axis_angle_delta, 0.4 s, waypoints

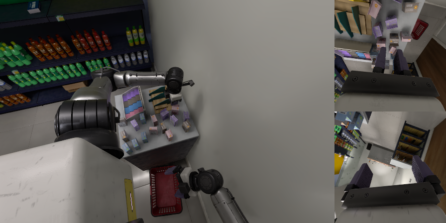R 210 72 241, -71 19 -68, 18 -88 -44, 94. L 321 451 295, 0 0 -100, 0 -100 0, 22. Base. Head 74 60. Camera 178 64 895, 13 48 -87, 96 -27 0

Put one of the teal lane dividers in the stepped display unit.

right position: 0.0 0.0 0.0
left position: -1.2 11.2 -10.3
base: 0.0 0.0 0.0
